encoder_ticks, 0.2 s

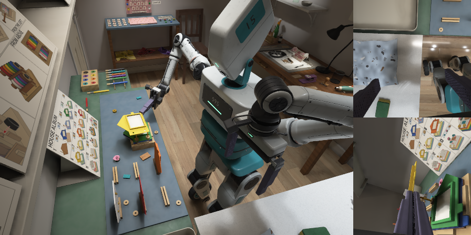R joints 33 104 -93 119 53 56 -93, 369 -326 151, 78 62 -1, 10 -14 -98, 1. L joints 12 135 20 107 -36 102 -153, 287 334 403, 0 0 -100, 0 -100 0, 128. Torso joints 386. Base. Camera 634 570 912, -36 -67 -65, -89 45 3
2428,3235,990,3407,2646,2687,992,1,2183,3588,2276,3267,1638,3206,305,128,386,0,0,2048

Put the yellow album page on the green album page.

2405,3228,933,3423,2702,2738,974,0,2183,3588,2276,3267,1638,3206,305,128,386,0,0,2048
